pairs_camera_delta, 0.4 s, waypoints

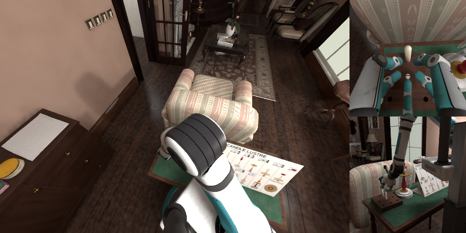R 22 144 857, 28 -16 95, 32 94 7, 40, tips 0 -31 147, 30 -9 147, 14 18 146, -18 25 147, -21 -7 146. Base. Camera 1705, 0 -56 -83

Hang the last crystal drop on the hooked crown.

position x=+0 y=+44 z=+66 grip=-1 thumb thumb_x=+0 thumb_y=-1 thumb_z=+0 index index_x=+0 index_y=+0 index_z=-1 middle middle_x=+0 middle_y=+0 middle_z=+0 ring ring_x=+0 ring_y=+0 ring_z=-1 little little_x=+0 little_y=+0 little_z=+0 | base forward=+0 left=+0 turn_left=+0.0
